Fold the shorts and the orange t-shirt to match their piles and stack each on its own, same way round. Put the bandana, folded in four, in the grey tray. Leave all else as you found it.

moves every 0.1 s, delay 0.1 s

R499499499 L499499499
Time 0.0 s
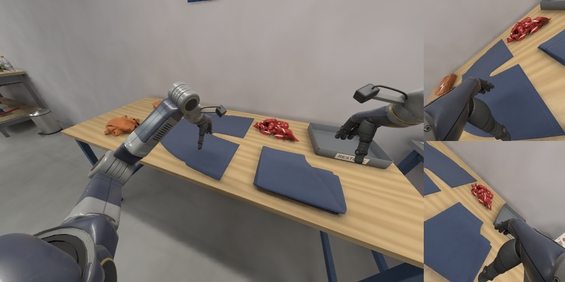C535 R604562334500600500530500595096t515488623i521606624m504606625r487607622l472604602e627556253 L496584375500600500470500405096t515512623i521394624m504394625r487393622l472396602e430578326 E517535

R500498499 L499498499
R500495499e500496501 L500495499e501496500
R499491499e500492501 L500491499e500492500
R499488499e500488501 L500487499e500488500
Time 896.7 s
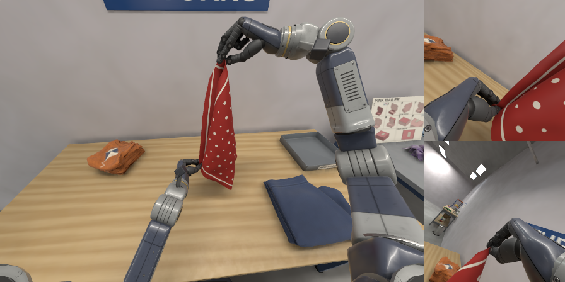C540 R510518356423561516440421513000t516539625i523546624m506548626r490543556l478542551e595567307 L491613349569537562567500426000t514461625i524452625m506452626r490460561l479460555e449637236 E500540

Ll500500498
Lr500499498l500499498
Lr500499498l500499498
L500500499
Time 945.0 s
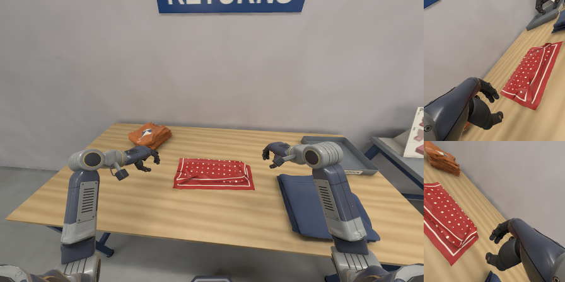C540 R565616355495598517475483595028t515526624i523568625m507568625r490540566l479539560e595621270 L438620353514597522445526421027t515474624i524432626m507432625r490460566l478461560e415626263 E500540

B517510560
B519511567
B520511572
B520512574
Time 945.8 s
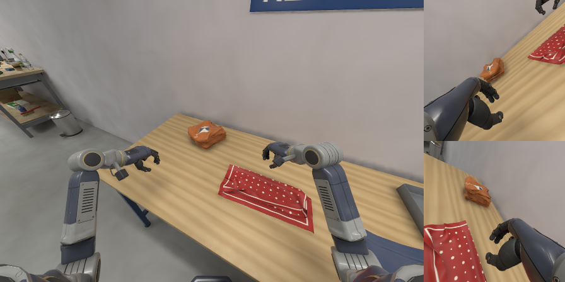C540 R565616354496599517474483595028t515526624i523568625m507568625r490540566l479539560e597621267 L438620353515597522445526421027t515474624i524432626m507432625r490460566l478461560e417626263 E500540

B513507549
B510506536
B506504523
B503501510
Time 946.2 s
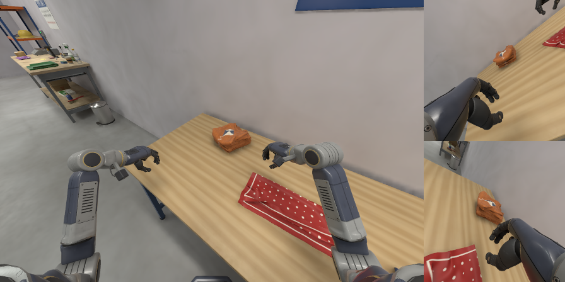C540 R565616354496599516474483595028t515526624i523568625m507568625r490540566l479539560e597621267 L438621353515597522445526421027t515474624i524432626m507432625r490460566l478461560e417626263 E500540

hold
hold
hold
hold
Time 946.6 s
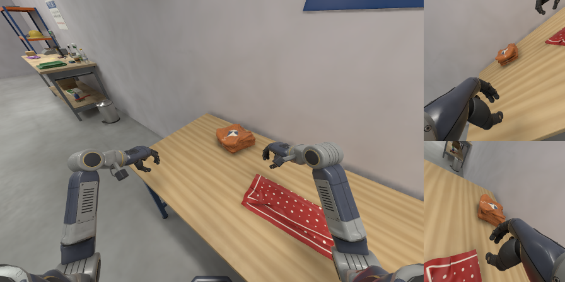C540 R565615354496598517475483595028t515526624i523568625m507568625r490540566l479539560e597621267 L438620353515597522445526421027t515474624i524432626m507432625r490460566l478461560e417626264 E500540

hold
hold
hold
hold
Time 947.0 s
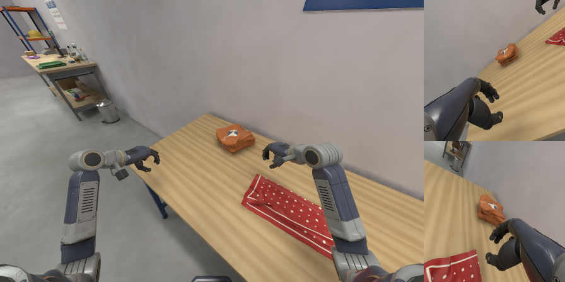C540 R565616354496599517474483595028t515526624i523568625m507568625r490540566l479539560e597621267 L438621353515597522445526421027t515474624i524432626m507432625r490460566l478461560e417626263 E500540

R501499500500498500500t500497500i500503500m500503500 L507498498500498500500t500504500i500497500m500496500
R501499500499497500500 L515498496499496499500
R502500501499495501500t500497500 L524497494498493499500t500503500
R502500502499493501500i500501500 L531497493498491499500
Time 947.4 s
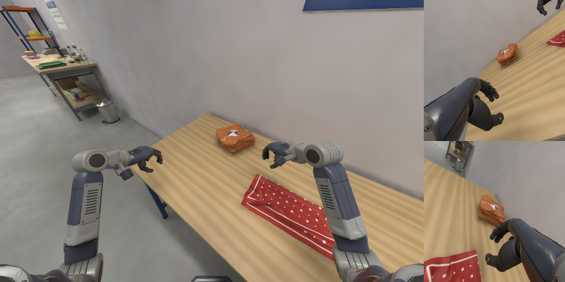C540 R566616355495599516471484594033t515523624i523571625m507571626r490540566l479539560e597620268 L443620352514597521449526418034t515478625i524429626m507429625r490460566l478461560e418627263 E500540

R502500502498492501500 L534497493498491499500
R502500502498493501500 L534497493498490499500
R501500503498493501500 L533497494497490499500
R501501503498492501500 L533497494497491499500
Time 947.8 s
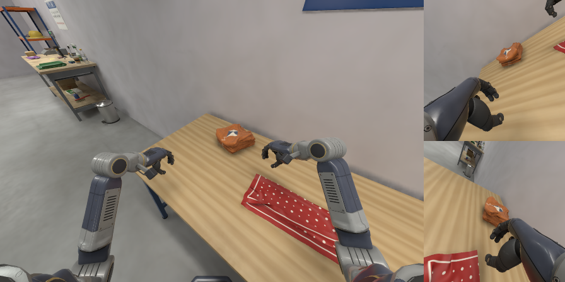C540 R566616356492599512461486591034t515522624i524571625m507571626r490540566l479539560e599618270 L457619350513597520462523410035t515478625i524429626m507428625r490460566l478461560e424629264 E500540

R501501502499492501500 L533498493498491499500
R501500502499493501500 L533498493498490499500
R501501502498493501500 L533498494498490499500
R500501503498493501500 L532499494498491499500e507495517
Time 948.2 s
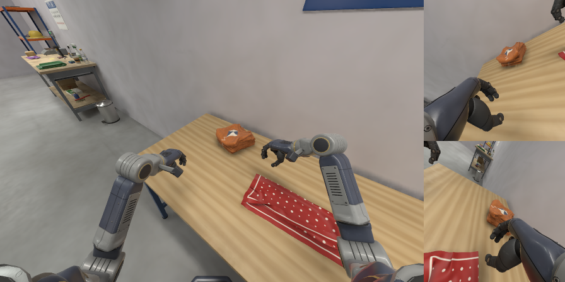C540 R566616357489599508451487586034t515522624i524571625m507571626r490540566l479539560e600616272 L471618347511598518476520405035t515478624i524429626m507428625r490460566l478461560e428630268 E500540

R499501503499493501500 L532499494497491499500
R499501502499493501500 L532499494497490499500
R500501502498492501500 L532499494498490499500
R500502502498492501500 L532500494498491498500
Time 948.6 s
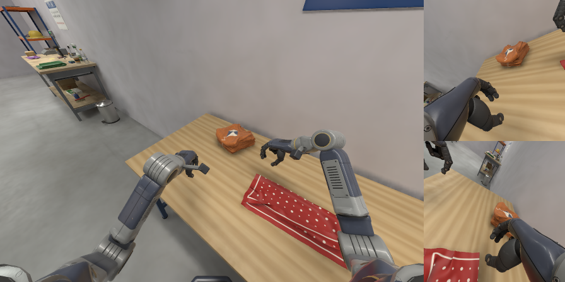C540 R566617359487599504442489581034t515522624i524571625m507571626r490540566l479539560e601614274 L486618345510598516490517402035t515478625i524429626m507428625r490460566l478461560e432627276 E500540

R499502502498493501500 L532500495498490498500
R498502503498492501500 L532500495498489498500
R498502503498491501500 L533500494499488498500
R498503502498491501500 L533502494499488497500e525490517
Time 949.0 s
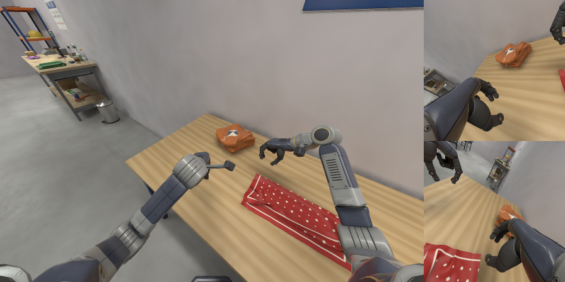C540 R566619360485599499432490573034t515522624i524571625m507571626r490540566l479539560e602611278 L500618343511598514506514401035t515478624i524429626m507428625r490460566l478461560e441624285 E500540

R497504502498491501500 L534504494499487497500e526490515
R497505503497491500500 L534505494499487497500
R497506504497491500500 L534507494499487497500
R496508504498491501500 L534508495499487496500
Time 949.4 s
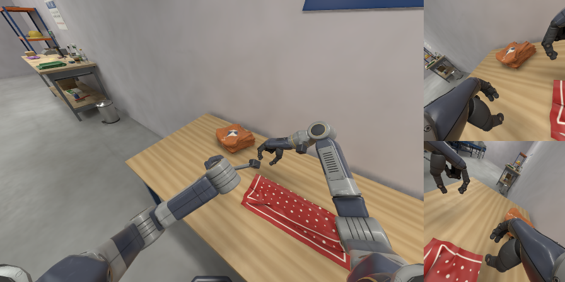C540 R565621361485599493423493563034t515522624i524571625m507571626r490540566l479539560e601608282 L515620341512598515526512404035t515478624i524429626m507428625r490460566l478461560e453620291 E500540

R496509503498491501500 L533509495500487496500
R496509503497491500500 L532510495500487497500
R496510503497491500500 L530511496499487497500
R496511503498491501500 L527512496499487497500
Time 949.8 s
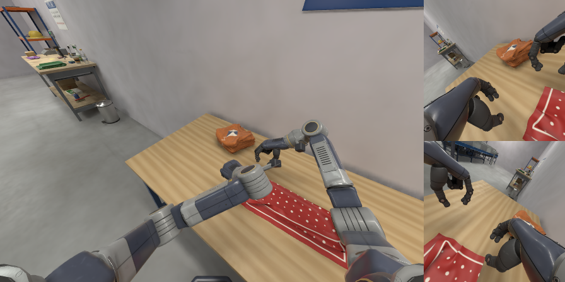C540 R564625363485598487415494552034t515522624i524571625m507571626r490540566l479539560e599605287 L530625339513598517545509411035t515478625i524429626m507428625r490460566l478461560e467616292 E500540

R496513503498491501500 L524513497499488497500
R496514503498491500500 L522515498499488496500
R497519502498492499500 L519519499500489497500
R497523501498493499500e494494510 L515524499500491498500e514496496
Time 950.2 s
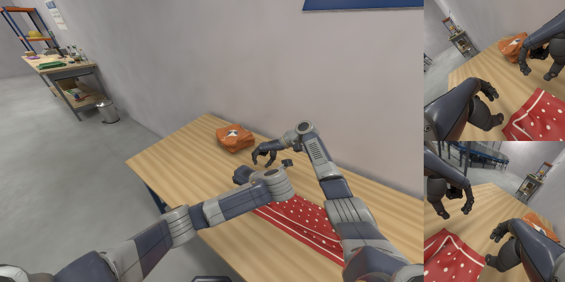C540 R563632365486597482409495540034t515522624i524571625m507571626r490540566l479539560e597602292 L541632339515597518562505421035t515478625i524429626m507428625r490460566l478461560e479613291 E500540

R498522501498494499500 L511522499500493498500
R499517501499496499500 L506517499500495498500
R498509500 L502509499
hold
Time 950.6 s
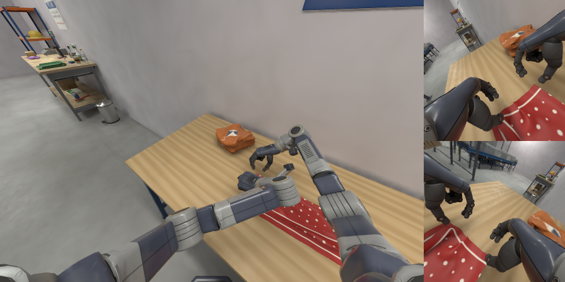C540 R562640365489597478406497533034t515522624i524571625m507571626r490540566l479539560e594600295 L545640339515597519569504428035t515478625i524429626m507428625r490460566l478461560e484612288 E500540

L499499499
hold
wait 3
R498499499
hold
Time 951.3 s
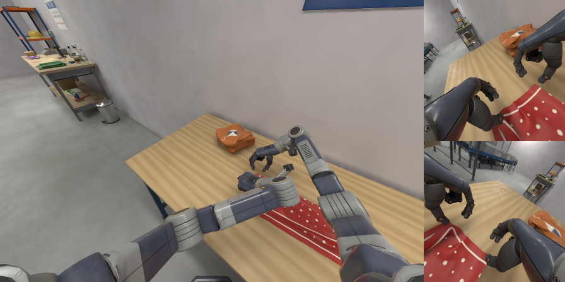C540 R562641365489597478406497533034t515522624i524571625m507571626r490540566l479539560e594600295 L545641339515597519569503428035t515478624i524429626m507428625r490460566l478461560e484612288 E500540

L499499499
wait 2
R499502498 L499502501
R499505498 L499505502
R498509498501500499500 L498509502
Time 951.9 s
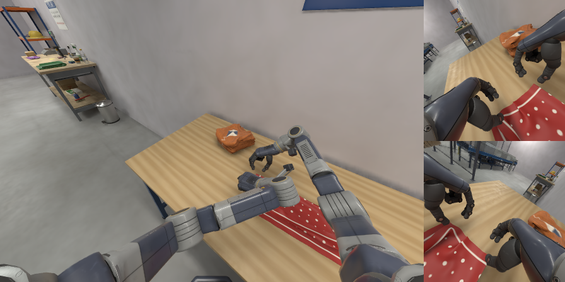C540 R562641365489597478406497533034t515522624i524571625m507571626r490540566l479539560e594601295 L545641339515597519569503428035t515478625i524429626m507428625r490460566l478461560e484612288 E500540

R498512497 L498512502499500500500
R498513497501501499500 L498513502
R499512497 L498513501499500500500
R499512497 L498513500
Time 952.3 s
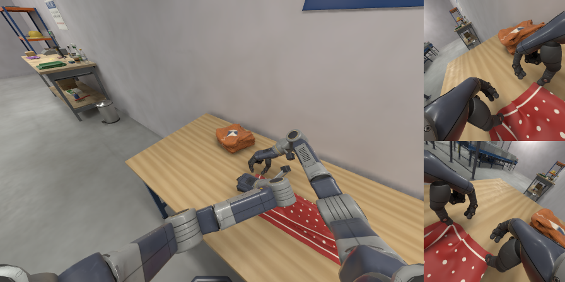C540 R562646365490597479406497534034t515522624i524571625m507571626r490540566l479539560e593603294 L545646340515597518569503428035t515478625i524429626m507428625r490460566l478461560e483613288 E500540

R498512498500501499500 L498512499
R497512498 L497511497
R498511498 L496511495
R498510498 L495510493
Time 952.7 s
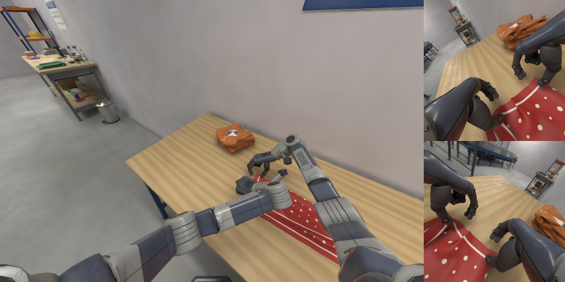C540 R561652364490597479406498535034t515522624i524571625m507571626r490540566l479539560e592605293 L545652340515597517569502428035t515478625i524429626m507428625r490460566l478461560e482614286 E500540

R498508498 L494509491
R499506498 L494506492
R499503499 L495503493
L497501496
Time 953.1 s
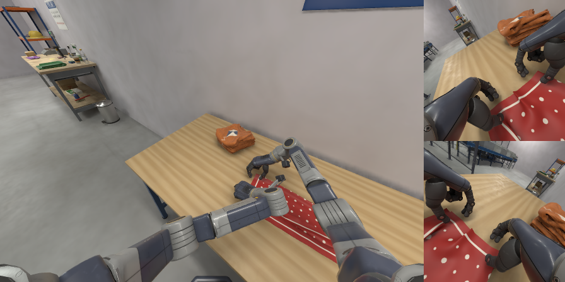C540 R561656364490597479406498535034t515522624i524571625m507571626r490540566l479539560e591606292 L543656337515597517569502427035t515478625i524429626m507428625r490460566l478461560e480618284 E500540

hold
R500499499 L499500499499500500500
L499499499
hold
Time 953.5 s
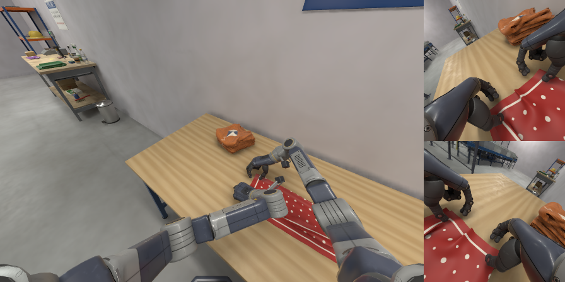C540 R561656364490597479406498535034t515522624i524571625m507571626r490540566l479539560e591606293 L542656337515597517569502428035t515478624i524429626m507428625r490460566l478461560e479618284 E500540

hold
hold
R499500498 L499501499
L500503500
L500504500
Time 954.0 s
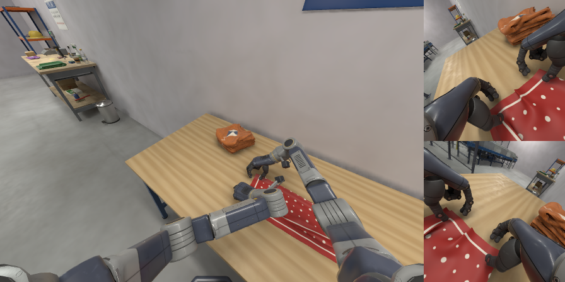C540 R561656364490597479406498535034t515522624i524571625m507571626r490540566l479539560e591606292 L542656337515598516569502428035t515478625i524429626m507428625r490460566l478461560e479618284 E500540

R499500499 L500503500
R499501499 L500504499
hold
R499501499 L499503499m500501500
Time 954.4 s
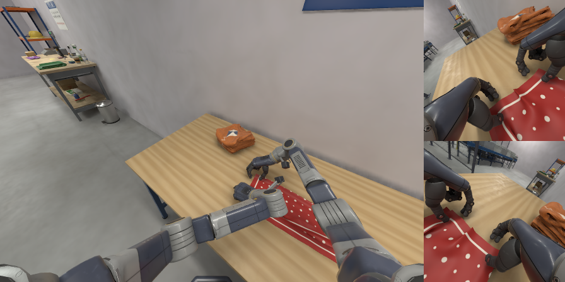C540 R561657364490597480406498535034t515522624i524571625m507571626r490540566l479539560e591607293 L543657337515597517569502428034t515478624i524429626m507428625r490460566l478461560e480618284 E500540

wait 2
R499501499m499501500
Lt501500500
Lm499501501
Rm500502501
hold
Rt501500500 L499504499
hold
Rt500505500i500495500m500497501 Lt500496500i500505500m500505500
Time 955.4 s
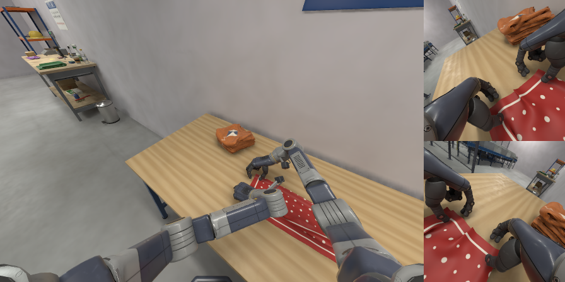C540 R561657364490597480406498535034t515522624i524571625m506571625r490540566l479539560e591607293 L543657337515597517569502427034t515478624i524429626m506429625r490460566l478461560e480618284 E500540

R500501499m500496501 L500503498
R502501498t500505500i500495500m500495500 L501503497t500495500i500506500
Rt500505500i500495500m500494500 L501503497t500496500i500506500m500505500
R503501498t500504500i500495500m500494500 L501503497t500496500i500506500m500505500
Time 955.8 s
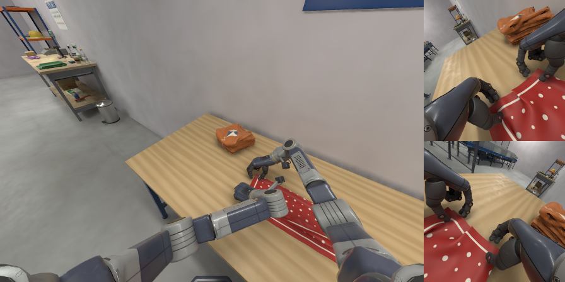C540 R562657364490597480406498535025t515527624i524566625m506567625r490540566l479539560e591607293 L543657337515597517569502427025t515474624i524435626m506433625r490460566l478461560e480618284 E500540

R502501498t500504500i500495500m500495500 L501503497t500496500i500506500
R502501498t500504500i500495500m500495500 L501503497t500495500i500506500m500504500
R502501497t500505500i500495500m500495500 L501503497i500506500m500504500
R502502497t500505500i500494500m500495500 L500503497t500495500i500506499m500504500
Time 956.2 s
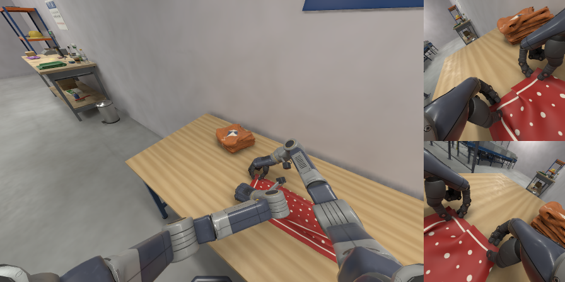C540 R562657364490597480406498535013t515532625i524559626m507561625r490540566l479539560e592607292 L544657336515597517569502427014t515470624i524443626m506438625r490460566l478461560e481618284 E500540

R502502498t500505500i500494500m500495500 L500504497t500495500i500506499m500504500
R502503498t500506500i500494500m500495500 L501503497t500495500i500506500m500504501
R502503497t499506499i500494499m500495500 L501503497t499494500m500504500
R502503497t499506499i500494498m500495500 L501504497t499494500i500505499m500505500
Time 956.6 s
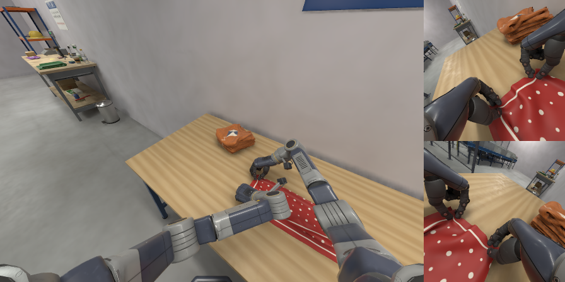C540 R563657364490597480406498535003t516537625i524552626m507557625r490540566l479539560e592607292 L544657336515597517569502428005t516465625i524449626m506442625r490460566l478461560e481618284 E500540

R503503497t499507500m500495500 L501504497t499494500m500505500
R503503497t500506500m499494500 L501504497t499493499m500505500
Rt500507499m499494500 L501504497t499497499m500506500
Rt500507499i499498500m499493499 Lm500507499
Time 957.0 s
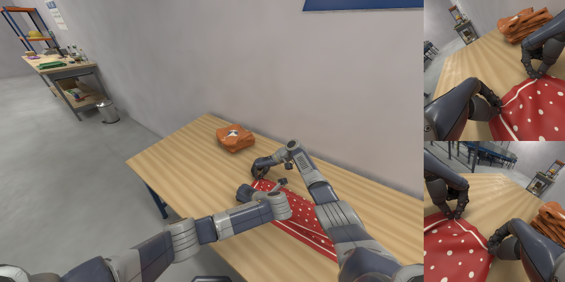C540 R564657363490598480406497535000t515540626i524549625m507554626r490540566l479539560e592607292 L545657335515597517569502428000t515463626i525451625m507445626r490460566l478461560e482617284 E500540

R502504498t500506498i499501500m500497498 Lm500507499
Rt502523492i497492497m499488494r500501498l500501499 L500504497t500495499
R502504498t505539482i494484492m498480489r500500497l501500497 Lt502479492i496509496m498509495r500500498l501500498
Rt506547474i493481490m497475486r500500497l501500497 Lt504464483i494515492m497515490r500500497l501500497
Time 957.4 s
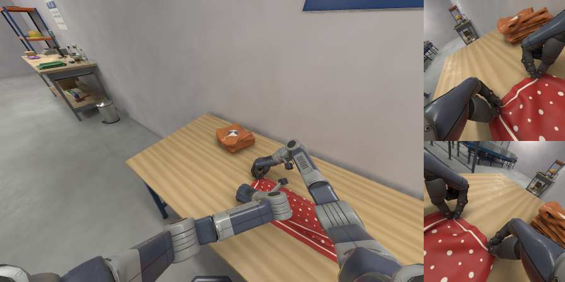C540 R564657363490597480406497535000t514542626i523547625m507554626r490540565l479539559e592607292 L545657335515597517569502428000t515463625i525452625m507448626r490460566l478461560e482617284 E500540

Rr500500497l501500497 Lt506456475i492520489m497520487r500500497
Ri493484491r500500497 Lm498519488r500500497l501500497
Rr500500497l500500498 Lm497518488r500500497
Rr500500497l500500498 Lr500500497l500500498
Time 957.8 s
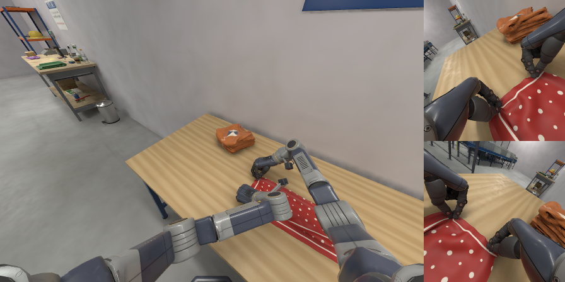C540 R564657363490597480406497535000t514544625i523545624m506555626r490540561l479539555e592607292 L545657335515597517569502427000t514459624i523454624m506450625r490460562l479461556e482618284 E500540

R502502498l500501498 L499502499r500500497l500500498
R502498498r500501497l500501498 L500497498l500500498
R502492498l500501498 L501492498r500499497l500499498
R502484497t507543475 L502484497501499501500t507461477i494515491l500499498
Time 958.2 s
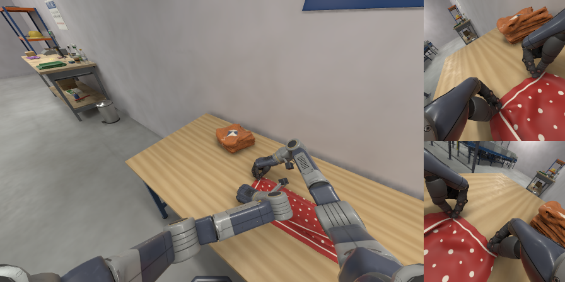C540 R564656363490597479406498535000t514544625i523546624m506554627r490541558l479540553e592607291 L545656334515598516569502428000t513458624i523456623m506449625r490460559l479461553e482617283 E500540

R502478496501499501500t506536482i495487494m498479489r499501499l500501498 L503479496502500501500t506468484i495512494m499515492r500499498l500499498
R503477495501499502500t504528488i496491496m499483491r499501498 L503478495503501502500t505475489i497508496m499511494r500499498l500499498
R504478495501500503500t503523491i497492497m499485493l500501499 L504478495503502502500t504480492i497506497m500510495
R505479496501500504500i498491496r500502499 L506479495503503502500r499499499l500499499
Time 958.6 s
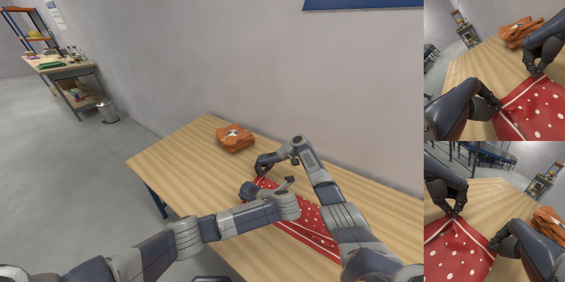C540 R566647361489597480406496534000t513544625i521548625m506554627r490542556l478541551e595606290 L547648333513597519568505427000t512458624i522456624m504449625r490459556l478459551e484615284 E500540

R506479495501500504500 L506480495503503503500i499507497r499498500l500499500
R507479494501500504500m497485492 L506479495503502503500
R506481494501500504500 L506481494503502502500r500499500
R505485495501500503500m498484492 L505485494502502502500
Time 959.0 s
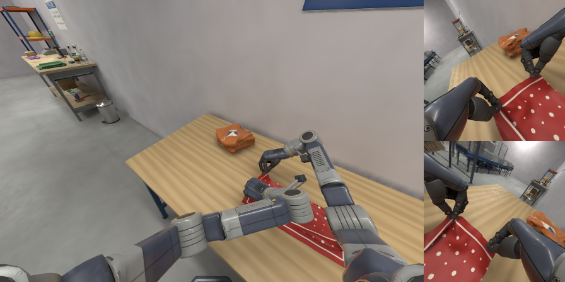C540 R569639360483597482407489534000t514543625i524546624m505554628r490543555l478542550e597605288 L549639331510597523565511425000t514459624i523457623m509447626r490457556l478458551e487612285 E500540

R503489496 L504490496502502502500
L501495498
R500498499 L499498499500500500500
hold
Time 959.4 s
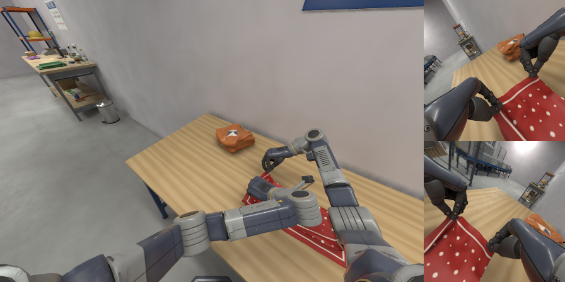C540 R570635359481597483407487534000t515544625i524546624m506553628r490543555l478542550e598605288 L551635330508596525563514424000t513459624i523457623m509447626r490457556l478458551e489610286 E500540

hold
hold
hold
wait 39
R499495498501502501500 L497495500501502500500
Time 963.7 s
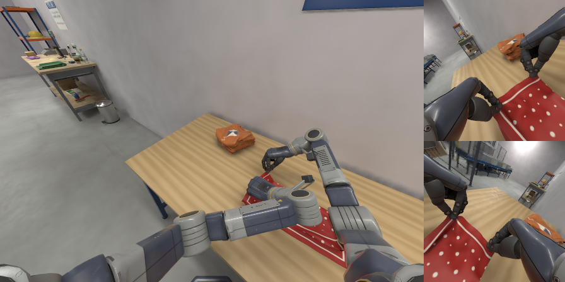C540 R570635359481597483407487534000t515544625i524546624m506553628r490543555l478542550e598605288 L551635330508597525564514424000t513459624i523457623m509447626r490457556l478458551e489610286 E500540

R499489496501504502500 L495489500502504501500
R499483495502507503500e506503491 L492484500502505501500
R499479494502508503500 L490480501503507501500
R499478494502509503500 L489478502503508502500
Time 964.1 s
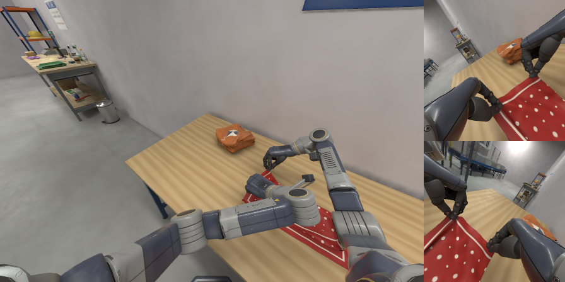C540 R570630358476596487410484541000t515544625i524546624m506553628r490543555l478542550e600606285 L549630331509596526558516421000t513459624i523457623m509447626r490457556l478458551e487611287 E500540

R499478495502509503500 L489478501503508502500e489498511
R498478495501509503500 L490477502503508502500
R498478494501509504500 L490478503503507502500
R497478495502508504500 L490478503503507502500
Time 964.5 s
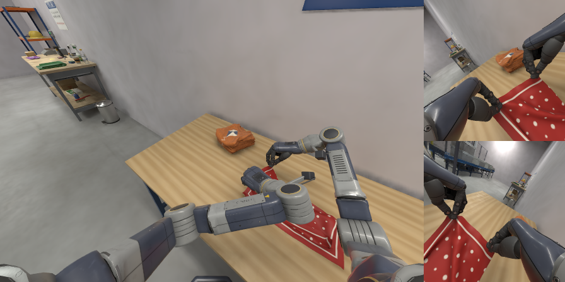C540 R570621356471595492417479552000t515544625i524546624m506553628r490543555l478542550e601609280 L545621332510595530548522415000t513459624i523457623m509447626r490457556l478458551e482611291 E500540

R497478495503508503500 L490478503503508501500
R496478495503508503500 L490477503503507501500
R496478496502507503500 L490478503504507501500
R496478496502506503500 L490478504504507501500
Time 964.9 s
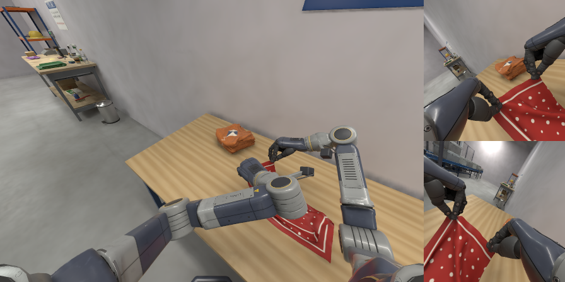C540 R569611355465594500426472561000t515544625i524546624m506553628r490543555l478542550e601611277 L541611334511594533538527411000t513459624i523457623m509447626r490457556l478458551e478609294 E500540

R495478496503506502500e503499496 L489479504504506501500
R495478496503507502500 L490478504504506501500
R495478496503507503500 L490478504504507501500
R494478497503507503500 L489478505504507501500
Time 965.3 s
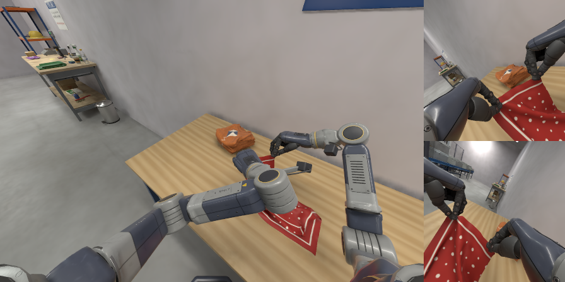C540 R567602354462592507433467567000t515544625i524546624m506553628r490543555l478542550e602612276 L537602337513592537528532410000t513459624i523457623m509447626r490457556l478458551e474608298 E500540

R494478497503507503500 L489478505504507501500e489493510
R494478497503506502500 L490478505503507501500e489492510
R494478497502506502500 L490478504503507501500e490493509
R494477497502507503500 L490478504504506500500e490494507
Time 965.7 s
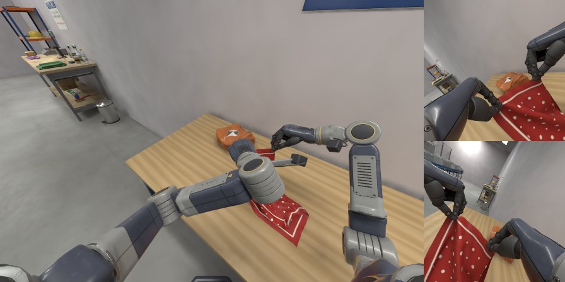C540 R565592353460590515441462572000t515544625i524546624m506553628r490543555l478542550e602612275 L533592339516590540518537409000t513459624i523457623m509447626r490457556l478458551e469605301 E500540

R493477497503507503500 L491478504504506500500e490494507
R494477497503507502500 L492478504504507501500
R494478497503506502500 L491478505504507501500
R494478497503506502500 L491477505504506500500
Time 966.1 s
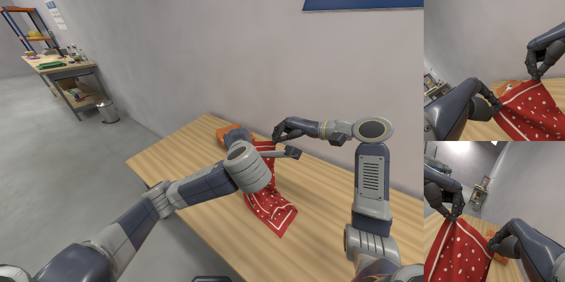C540 R563583353459588523451457576000t515544625i524546624m506553628r490543555l478542550e603610276 L530583342519588544508543410000t513459624i523457623m509447626r490457556l478458551e465602305 E500540

R494477497503505502500 L492477504503505500500
R494477497503504501500 L492477503503504500500
R494477497503504501500 L492477503503504499500
R494477497504505501500e505490505 L492477504504505499500
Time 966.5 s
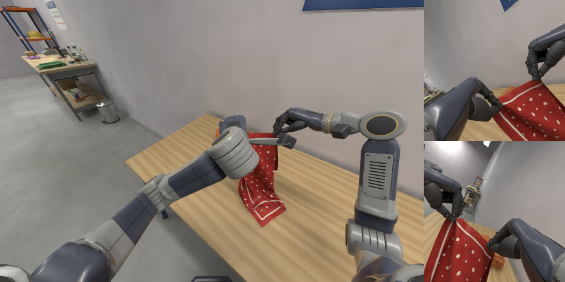C540 R560573352458586530457453577000t515544625i524546624m506553628r490543555l478542550e604608278 L527573344522586546501547412000t513459624i523457623m509447626r490457556l478458551e463598307 E500540

R494477498504505502500e506489504 L492478504504505500500
R494477497503505502500e504489506 L492477504503504500500
R495477497503504501500 L493477503503504499500
R494477498503504501500 L492477504504505499500
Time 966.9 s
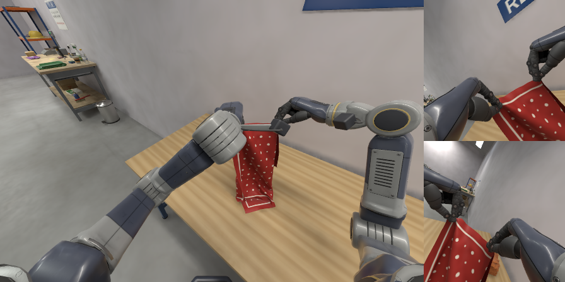C540 R559563352459583537465448578000t515544625i524546624m506553628r490543555l478542550e606603281 L524563346526583549495551414000t513459624i523457623m509447626r490457556l478458551e461594310 E500540

R494477498503505501500 L492477504504505499500e493489505
R493477498503505501500 L493477503503504500500e494489506
R494476497503504501500 L493477503503504500500e493488506
R494476497504504502500 L493476503504505499500
